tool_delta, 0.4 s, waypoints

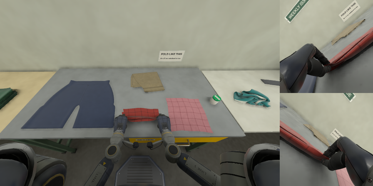R 127 615 282, -1 79 62, -10 -61 78, 1, tips 15 35 124, 20 51 126, 3 51 127, -12 47 121, -28 49 109. L -100 615 279, 0 79 61, -8 61 -79, 0, tips 14 -37 124, 17 -51 126, 4 -51 126, -13 -47 122, -28 -49 110. Base. Head 0 50. Camera 1491, 0 76 64, 100 0 0

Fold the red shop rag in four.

R502475495500500500499t503521492i499487495m501492496r500500500l500500500 L502524495501500500500t504479492i502515494m500507496r500500500l500500500
